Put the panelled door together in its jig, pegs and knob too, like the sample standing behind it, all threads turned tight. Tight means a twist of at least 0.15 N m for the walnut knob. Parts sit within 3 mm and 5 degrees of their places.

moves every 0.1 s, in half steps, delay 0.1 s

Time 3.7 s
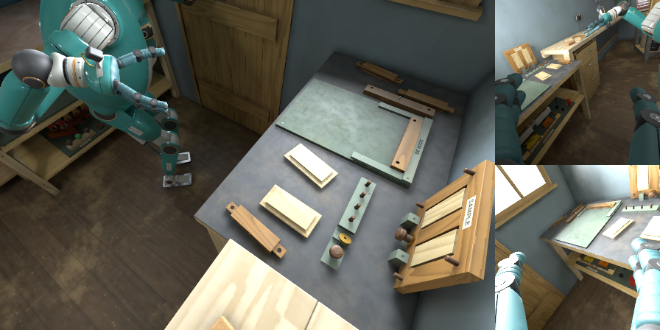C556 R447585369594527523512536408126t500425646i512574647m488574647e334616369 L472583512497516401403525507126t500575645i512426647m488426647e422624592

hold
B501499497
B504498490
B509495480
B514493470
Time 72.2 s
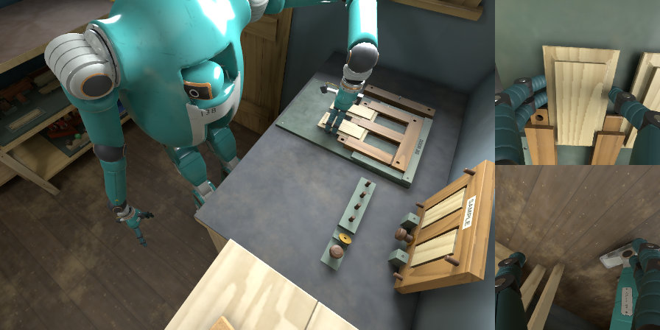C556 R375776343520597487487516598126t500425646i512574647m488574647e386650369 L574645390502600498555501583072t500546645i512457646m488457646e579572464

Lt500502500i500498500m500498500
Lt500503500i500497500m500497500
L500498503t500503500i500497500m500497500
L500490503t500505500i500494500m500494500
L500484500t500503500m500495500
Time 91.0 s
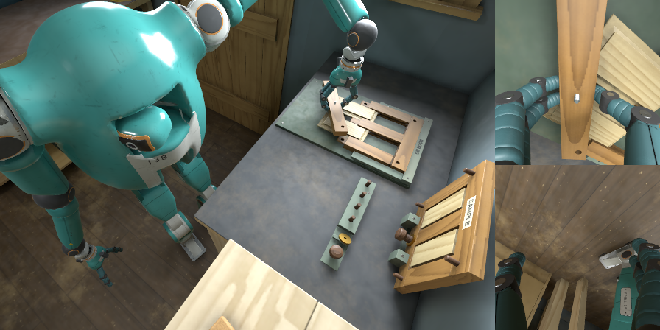C556 R348776302520597487487516598126t500425646i512574647m488574647e358650328 L573638406501600500600499496033t500525645i512474646m488475646e529546455

L494502503500512500500
L496504504500510500500
L495504506500510500500
L495502506501512501500
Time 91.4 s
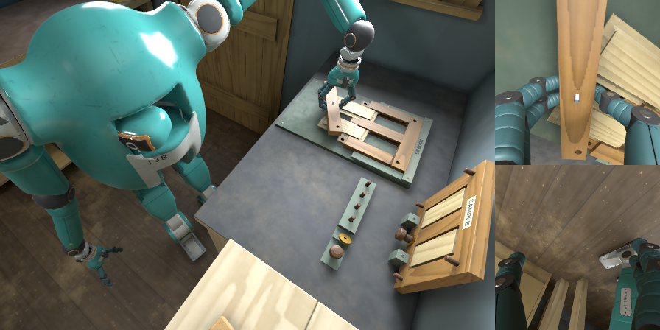C556 R348776302520597487487516598126t500425646i512574647m488574647e358650328 L572639407501600500599499487033t500525645i512474646m488475646e528545456

L495502506500512503500
L494504503499510501500
L493504504500510500500
L493504504500510500500
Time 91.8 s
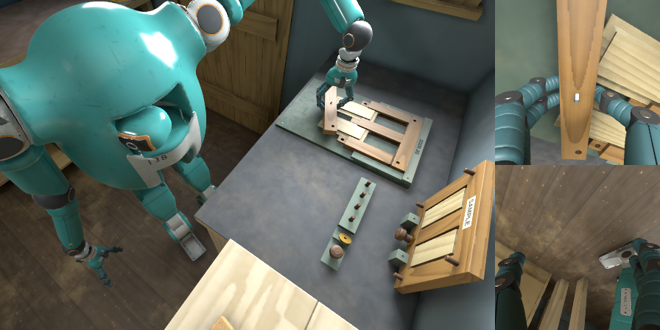C556 R348776302520597487487516598126t500425646i512574647m488574647e358650328 L571640407500600500598500480033t500525645i512474646m488475646e528545456

L495502506500510500500
L496502504500512500500
L494504503500512500500
L493504504500510500500
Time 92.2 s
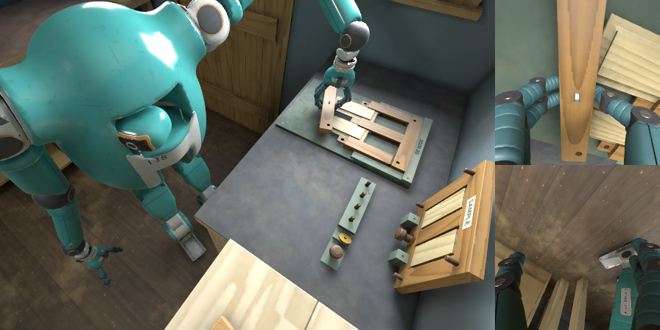C556 R348776302520597487487516598126t500425646i512574647m488574647e358650328 L570641408500600500596500471033t500525645i512474646m488475646e527544456

L495504506500510500500
L495506506500512500500
L492506506501512501500
L492506506501510501500
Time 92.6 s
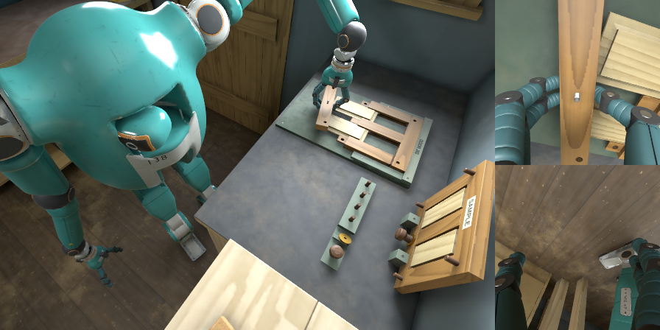C556 R348776302520597487487516598126t500425646i512574647m488574647e358650328 L568641410500600500593500463033t500525645i512474646m488475646e526543457

L493508504501510501500
L493508504501512501500
L496506504500512500500
L496506504500510500500
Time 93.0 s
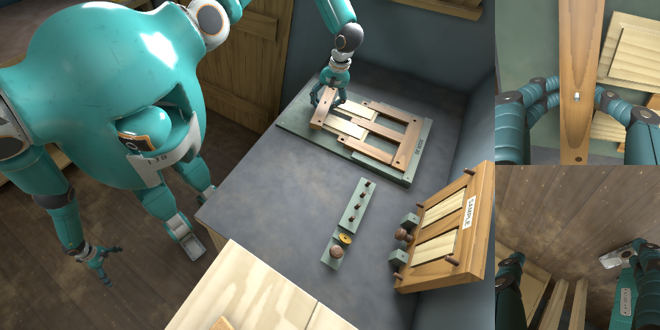C556 R348776302520597487487516598126t500425646i512574647m488574647e358650328 L567642411500600501590501456033t500525645i512474646m488475646e526543457

L495504506500510500500
L492506506501512501500
L492508506501512501500
L496504504500510500500
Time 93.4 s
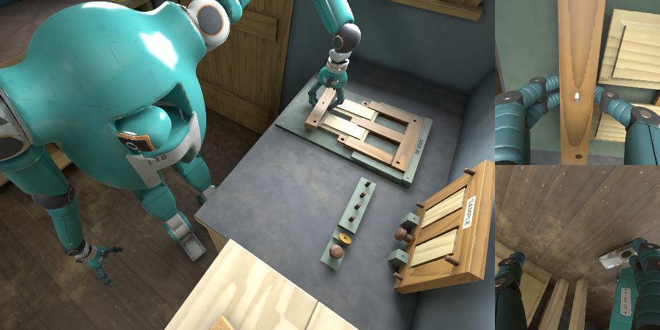C556 R348776302520597487487516598126t500425646i512574647m488574647e358650328 L566644412499600501586501449033t500525645i512474646m488475646e526542457

L497502503500510500500
L501506499500508500500
L507508496
L512506493
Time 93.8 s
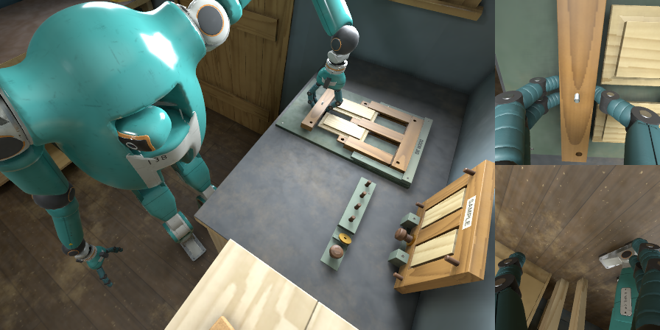C556 R348776302520597487487516598126t500425646i512574647m488574647e358650328 L566645412500600501582501443033t500525645i512474646m488475646e526543457

L514502491
L517500488
L518500487
L511500491
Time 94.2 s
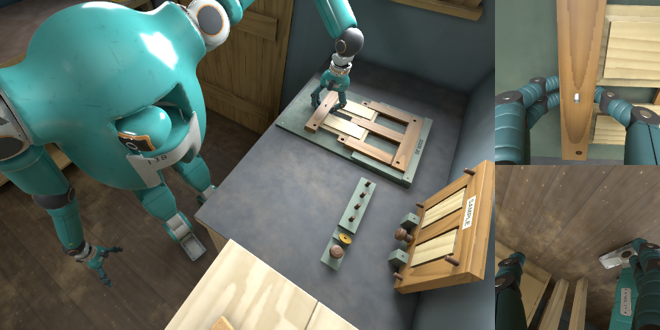C556 R348776302520597487487516598126t500425646i512574647m488574647e358650328 L569645410500600501582501443033t500525645i512474646m488475646e528545456

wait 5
L501502499
hold
hold
L500502500
hold
L501502499
L512502493
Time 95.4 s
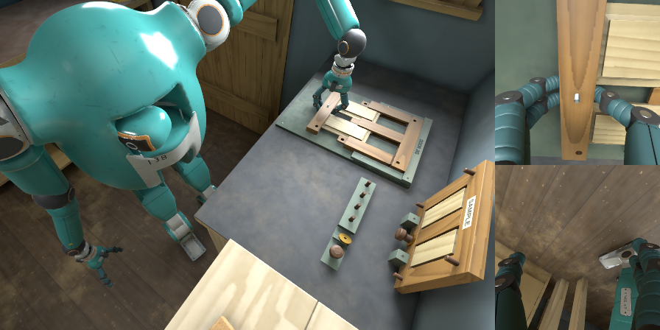C556 R348776302520597487487516598126t500425646i512574647m488574647e358650328 L570645409500600501582501443033t500525645i512474646m488475646e529546456

L523502484
L529502481
L531502482
L528502482
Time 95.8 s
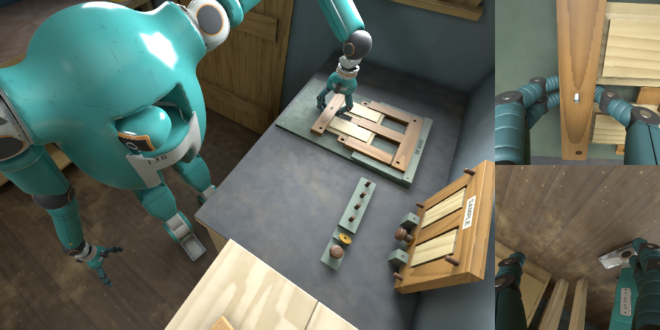C556 R348776302520597487487516598126t500425646i512574647m488574647e358650328 L574645406500600501582501443033t500525645i512474646m488475646e532549454

L525502482t500474490i500524491
L518502489
hold
hold
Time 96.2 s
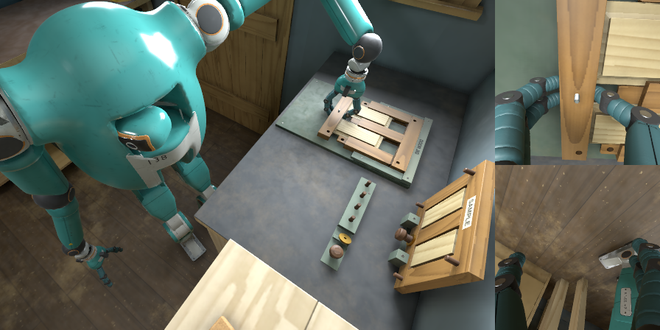C556 R348776302520597487487516598126t500425646i512574647m488574647e358650328 L579645403500600501582501443033t500525645i512475646m488475646e535553452

hold
Lt500486496i500512496m500512496
L500500500t500499500i500500501m500500501
Lt500501500i500499500m500499500
Lt500503500i500498500m500498500
Lt500503499i500497499m500497499
Lt500508500i500492500m500492500
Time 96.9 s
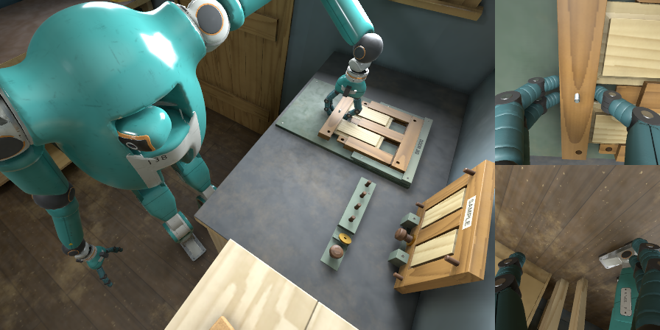C556 R348776302520597487487516598126t500425646i512574647m488574647e358650328 L579645403500600501582501443038t500528645i512472646m488472646e535553452

L499500501497500494500t500509500i500493500m500493500
L497498503493500488500
L497496503490500485500
L497496503488500486500t500500501m500498501
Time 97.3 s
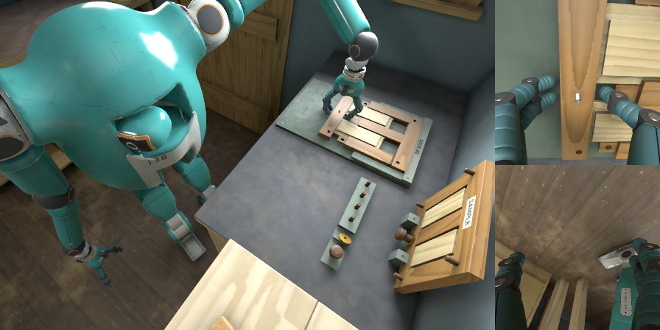C556 R348776302520597487487516598126t500425646i512574647m488574647e358650328 L579645403507600496582492443054t500537645i512465646m488466646e532550454

L497496503490500485500
L497494503488500483500i500500501
L497496500488500483500m500498501
L499496501490500485500
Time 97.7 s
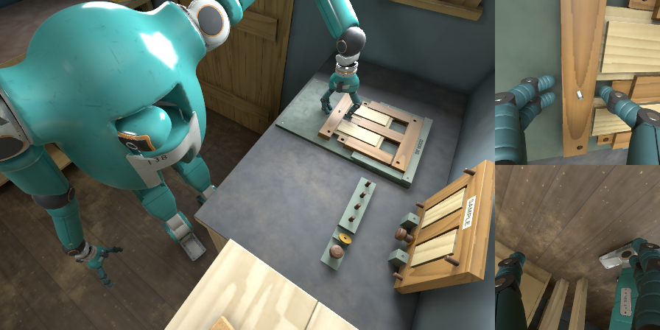C556 R348776302520597487487516598126t500425646i512574647m488574647e358650328 L578643403517598489581480445054t500536646i512465647m488465647e528545456

L497496503490500485500
L497496503488500483500m500499500
L497496503488500483500e481486509
L499496501490500485500
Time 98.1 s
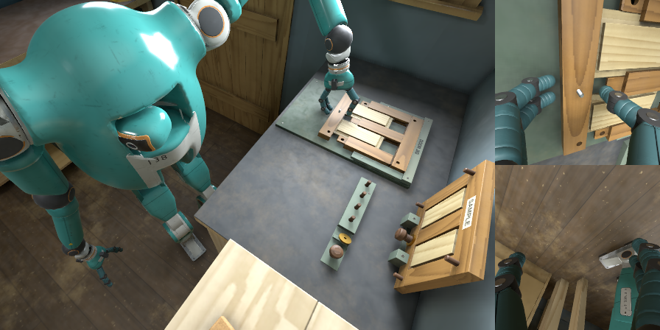C556 R348776302520597487487516598126t500425646i512574647m488574647e358650328 L578642404528594481577466447054t500536646i512465647m488465647e524540458

L501494501491500483500
L503496500491500486500m500501500
L508496491494500492500
L515500487
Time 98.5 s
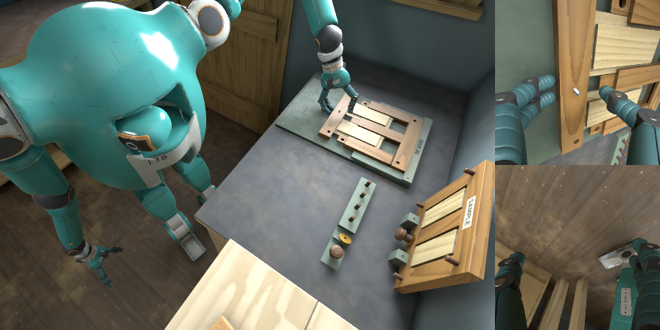C556 R348776302520597487487516598126t500425646i512574647m488574647e358650328 L578641403538589474573454450054t500536646i512465647m488464647e521538459

L522500485
L522500485
L515500490
hold
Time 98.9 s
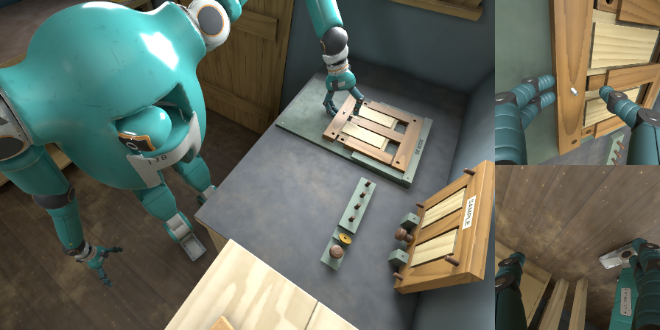C556 R348776302520597487487516598126t500425646i512574647m488574647e358650328 L582641400538589474573454450054t500536646i512465647m488465647e523540458

hold
Li500501499
hold
L504500498
L508500497
L511500494
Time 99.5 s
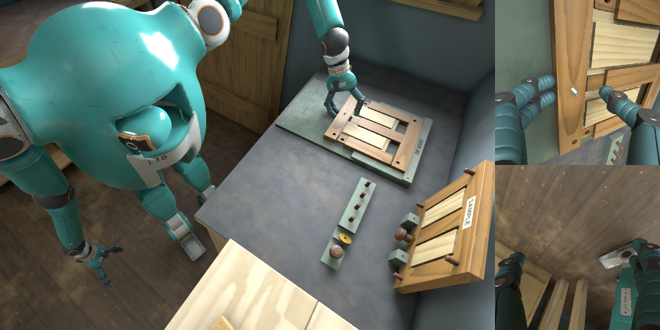C556 R348776302520597487487516598126t500425646i512574647m488574647e358650328 L583641400538589474573454450054t500536646i512465646m488465647e524541458

L510500493
L510500493i500500501
L510500493
L510500493
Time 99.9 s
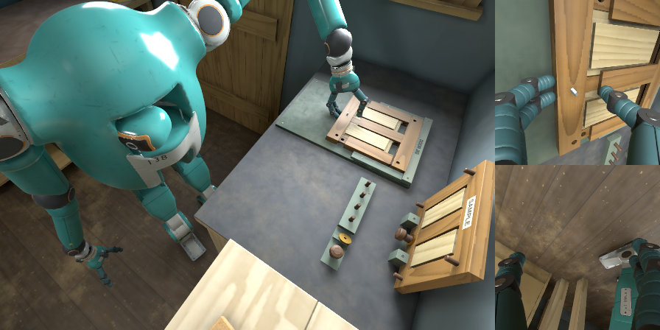C556 R348776302520597487487516598126t500425646i512574647m488574647e358650328 L585641399538589474573454450054t500536646i512465646m488465647e525542458

L510500493i500501500
L510500493
L511500494
L511500494
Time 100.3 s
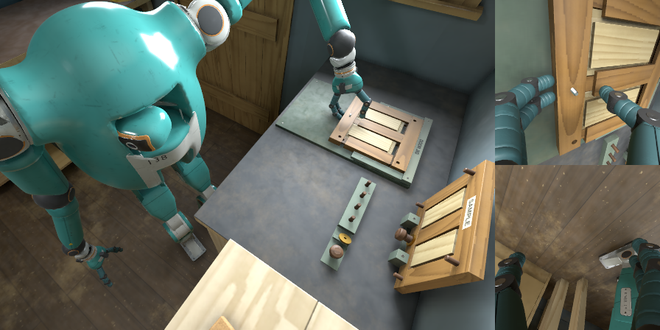C556 R348776302520597487487516598126t500425646i512574647m488574647e358650328 L587641397538589474573454450054t500536646i512464647m488465647e527544457

L510500493m500501499
L510500493i500502499
L510500493
L511500494
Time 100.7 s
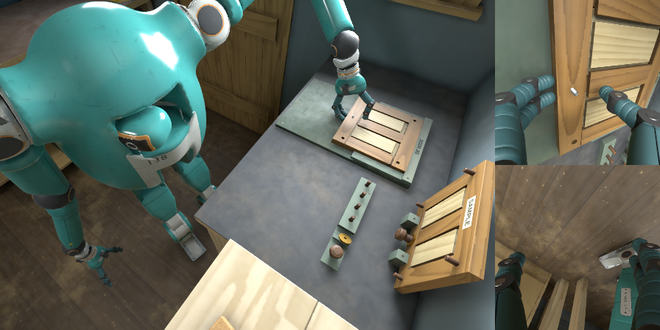C556 R348776302520597487487516598126t500425646i512574647m488574647e358650328 L589641396538589474573454450054t500536646i512465647m488465646e528545456

L511500494i500501500m500501500
L508500494
L510500493
Li500503500
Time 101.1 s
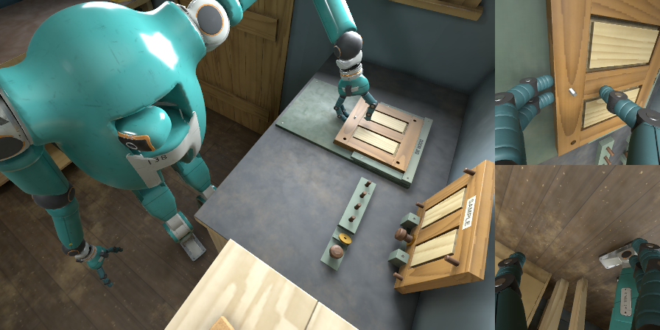C556 R348776302520597487487516598126t500425646i512574647m488574647e358650328 L591641395538589474573454450055t500536646i512463646m488463646e529546456

Li500505500m500504500
Lm500505500
Li500506500m500506501
L506498497t500495499i500502500m500502500
L499484501t500488499i500501500m500501500
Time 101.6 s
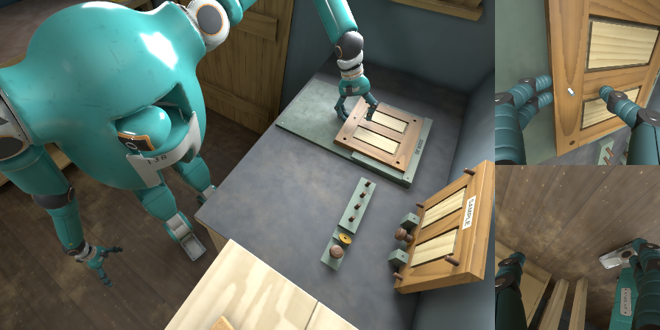C556 R348776302520597487487516598126t500425646i512574647m488574647e358650328 L591641395538589475573455449057t500536646i512462646m488462647e529547456

L493470502497498500500t500488500i500501500m500501500
L492460485490484505500t500488500i500501500m500501500
L496462461485470510500t500498500i500504500m500504500
L500478445479456516500t500496498i500508499m500508499
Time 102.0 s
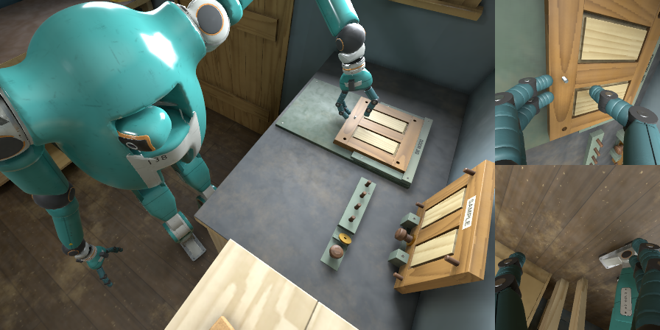C556 R348776302520597487487516598126t500425646i512574647m488574647e358650328 L590633391538589473580454461042t500522645i512463647m488463647e527544456

L502494433477448519500t500497500i500503500m500503500
L500502429475444521500i500509500m500509500
L499504428474442522500t500498501i500511500m500511500
L498504429474442519500i500512500m500512500
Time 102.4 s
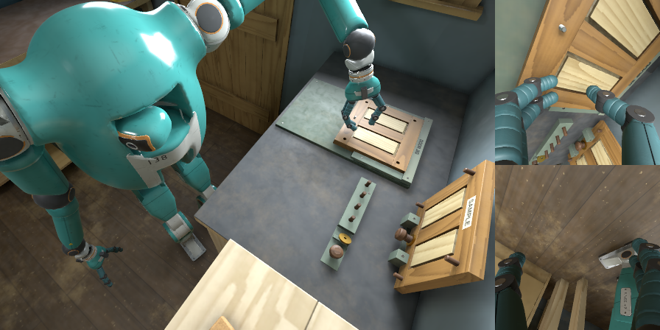C556 R348776302520597487487516598126t500425646i512574647m488574647e358650328 L590633378535589472593463499032t500519645i512470646m488470646e533549453

L496504431475444521500i500508500
L493504434475444521500t500487495i500507498m500507498
L493502434475442521500t500499500i500502500m500502500
L494504439475442523500t500496499i500503499m500503499e527524462
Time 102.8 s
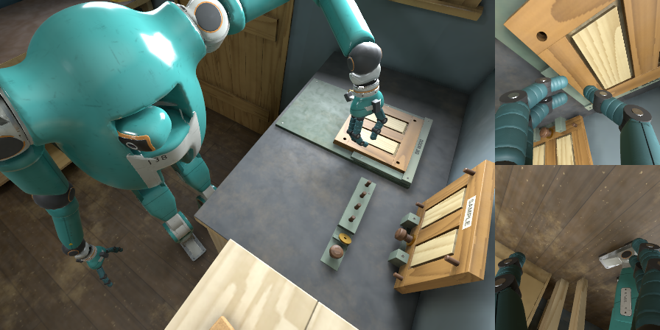C556 R348776302520597487487516598126t500425646i512574647m488574647e358650328 L588634361534589469586485549013t500512643i512481645m488481645e541560445

L494502442475444523500t500492497i500509498m500509498e523524467
L494502448477444522500t500502501i500500501m500500501e521526465
L496506455477442525500t500507502i500499501m500499501
L497502459477442525500i500497502m500497502
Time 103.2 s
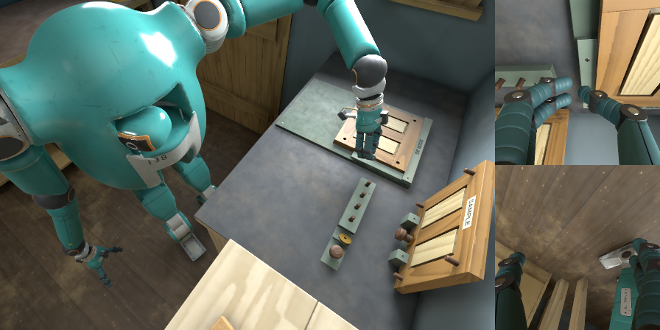C556 R348776302520597487487516598126t500425646i512574647m488574647e358650328 L587634351531589467563506578009t500511643i512485645m488485645e545564439

L496504461478446523500
L496508452481454520500
L494512445485464516500
L494514448492480509500
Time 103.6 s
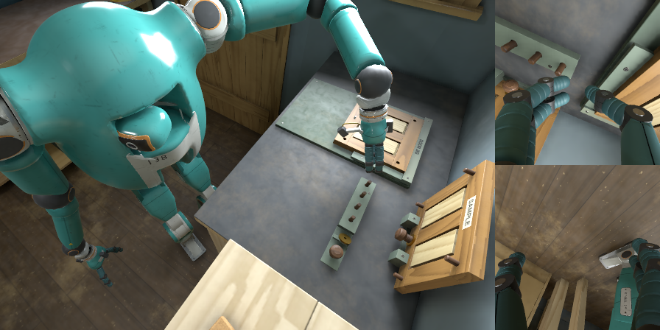C556 R348776302520597487487516598126t500425646i512574647m488574647e358650328 L586636341529589465527527592018t500518645i512483647m488483647e548569433

L496512458
L498506476
hold
hold
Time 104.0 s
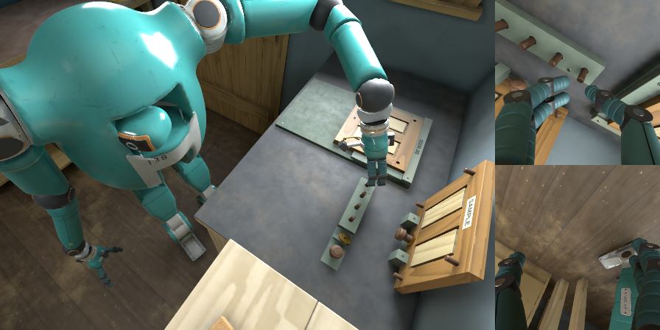C556 R348776302520597487487516598126t500425646i512574647m488574647e358650328 L585637333529589465521530593018t500518645i512483647m488483647e551574425

hold
hold
L500500500500498500500e497522503
Le496542504
Le496548504
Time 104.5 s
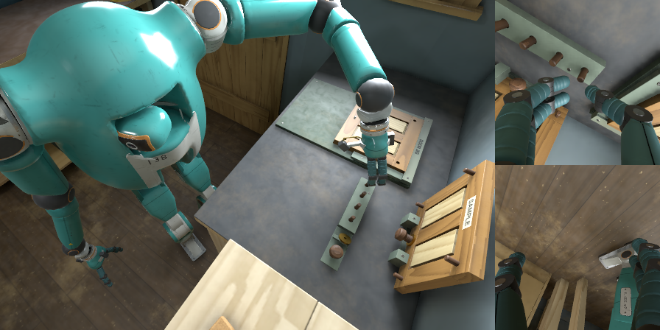C556 R348776301520597487487516598126t500425646i512574647m488574647e358650327 L585637333529589465521530593018t500518645i512483647m488483647e550578426

Le496548502
Le492548500
Le491548497
Le490552496
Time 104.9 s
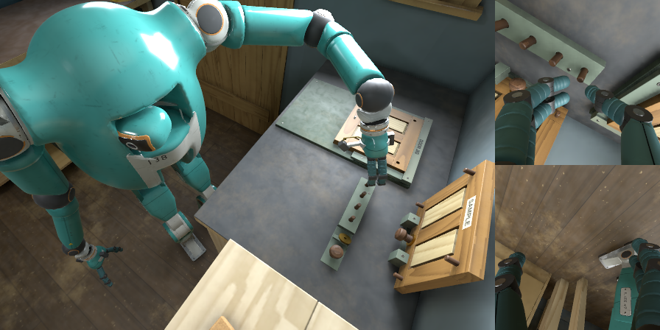C556 R348776301520597487487516598126t500425646i512574647m488574647e358650327 L585637333529589465521530593018t500518645i512483647m488483647e549588426

Le488556492
Le487552491
hold
hold
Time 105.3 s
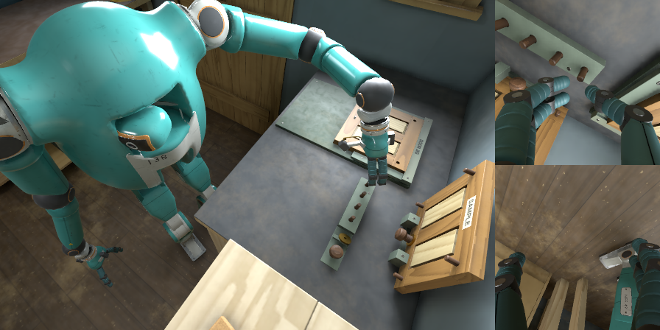C556 R348776302520597487487516598126t500425646i512574647m488574647e358650328 L585638333529589465521530593018t500518645i512483647m488483647e547597424

hold
hold
L501510499499502499500
L503520497
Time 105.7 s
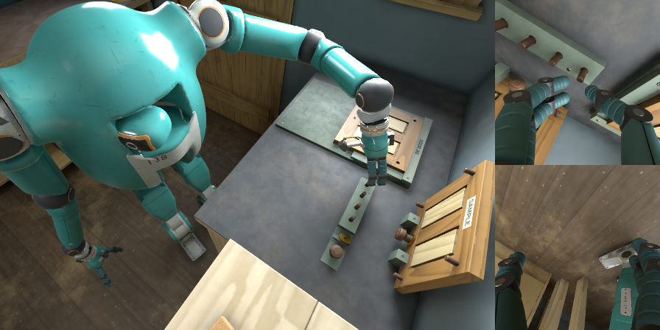C556 R348776302520597487487516598126t500425646i512574647m488574647e358650328 L585638333529589465521530593018t500518645i512483647m488483647e547598424

L503526497
L500522497
hold
hold
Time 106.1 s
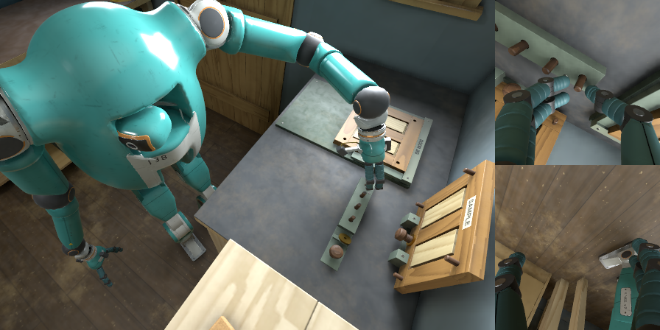C556 R348776302520597487487516598126t500425646i512574647m488574647e358650328 L586643333529589464522530593018t500518645i512483647m488483647e546601424

L501500501
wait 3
Lt500491500i500509500
hold
hold
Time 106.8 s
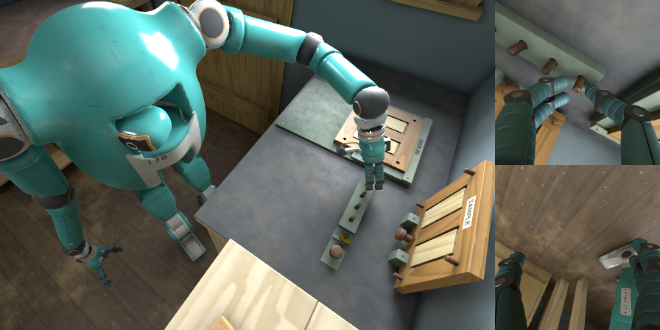C556 R348776302520597487487516598126t500425646i512574647m488574647e358650328 L586643333529589464522530593012t500514645i512486647m488483647e546601424

hold
Lt500497500i500506499
Lt500496500i500508498
Lt500494500i500510497
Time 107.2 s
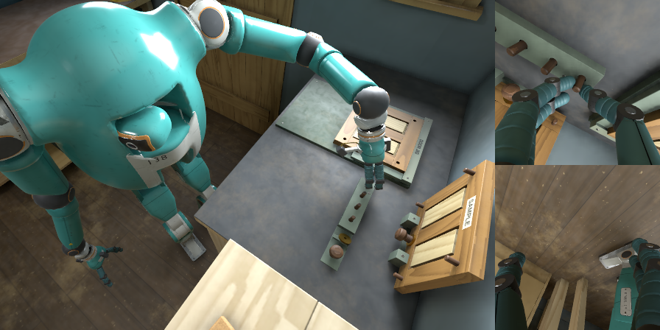C556 R348776302520597487487516598126t500425646i512574647m488574647e358650328 L586642333529589464522530593007t500510646i512490648m488483647e546601424

Lt500494498i500511495
Lt500493497i500512494
Lt500493495
hold
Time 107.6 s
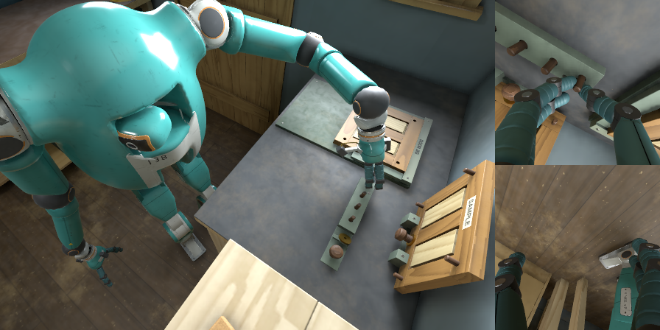C556 R348776302520597487487516598126t500425646i512574647m488574647e358650328 L586642333529589464522530593006t500510647i512491647m488483647e546601424

hold
L500492500
L500482500
L500470500
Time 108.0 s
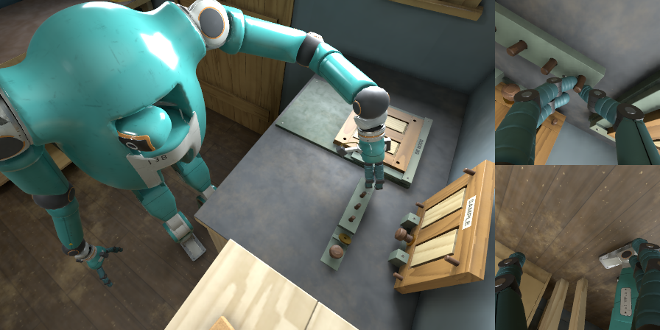C556 R348776302520597487487516598126t500425646i512574647m488574647e358650328 L586642333529589464522530593006t500510645i512492647m488483647e546600424

L499466501
L496468519
L492474541500498500500
L487480567500488500500
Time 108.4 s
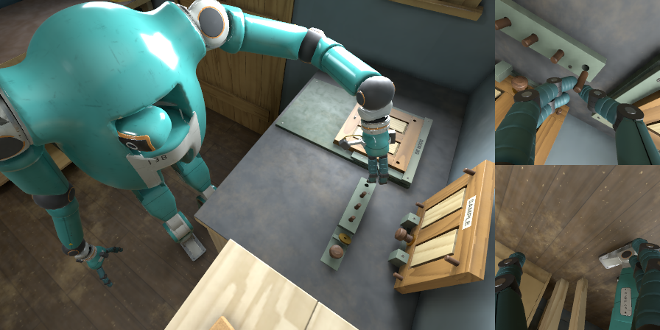C556 R348776302520597487487516598126t500425646i512574647m488574647e358650328 L585635334529589464522530593006t500510645i512492647m488483647e547597426

L482486587500478500500
L479488596501474499500e470466582
L478490597501472499500
L479498596501476501500
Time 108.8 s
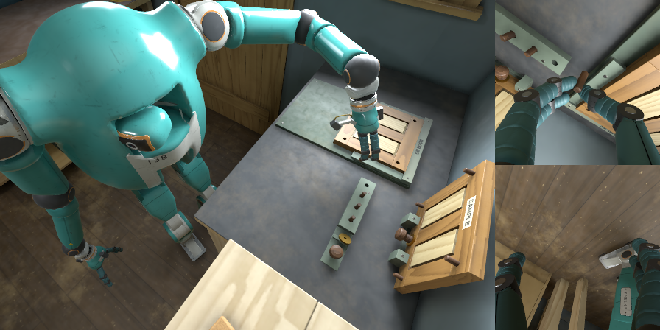C556 R348776302520597487487516598126t500425646i512574647m488574647e358650328 L582632352535588469509530595006t500510645i512492647m488483647e542590442

L482506587501484501500
L487510567501492499500
L490512546
L497508524
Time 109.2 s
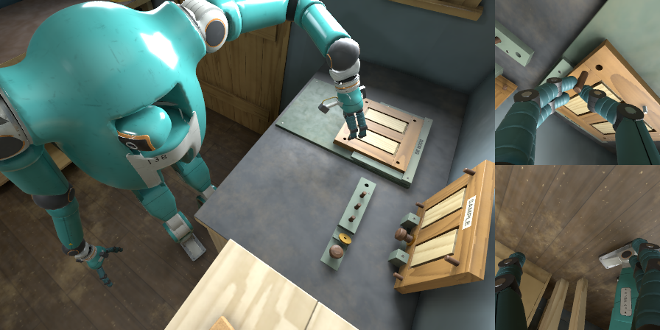C556 R348776302520597487487516598126t500425646i512574647m488574647e358650327 L578632370539588474497530595006t500510645i512492647m488483647e534580457

L500504508501500501500
hold
hold
L500508497
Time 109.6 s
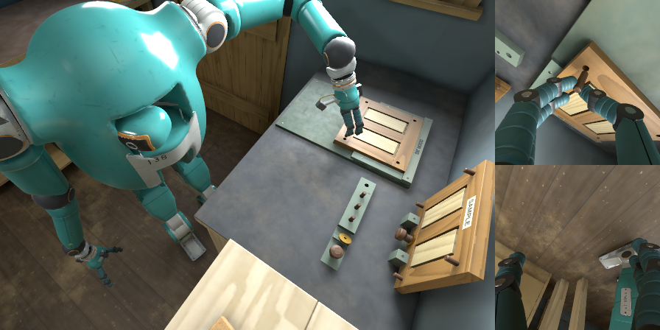C556 R348776302520597487487516598126t500425646i512574647m488574647e358650327 L578633373539589474497529596006t500510645i512492647m488483647e532579459

L498514496
L500514497
L500510500
L501508501
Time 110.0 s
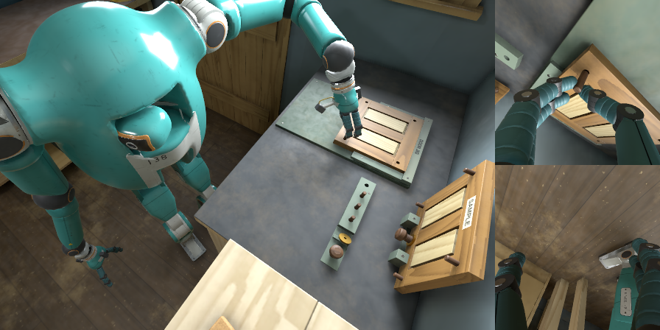C556 R348776302520597487487516598126t500425646i512574647m488574647e358650327 L578636373538589474497529596006t500510645i512492647m488483647e532581459

L501508501
hold
L500504500
hold
